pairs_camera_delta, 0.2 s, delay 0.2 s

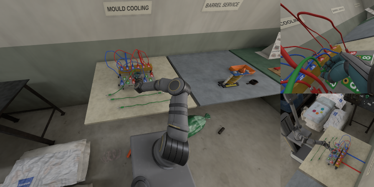R -43 -182 860, -62 -44 66, 78 -48 41, 7, tips 13 30 104, 19 50 105, 6 50 104. Base. Head -9 52. Camera 675, 0 -62 -78

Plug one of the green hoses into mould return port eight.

position x=+0 y=-6 z=+6 rotation rx=-0.2 ry=+0.2 rz=-0.1 grip=-7 thumb thumb_x=+3 thumb_y=+21 thumb_z=-9 index index_x=-2 index_y=-12 index_z=-5 middle middle_x=-1 middle_y=-9 middle_z=-4 | base forward=+0 left=+0 turn_left=+0.0
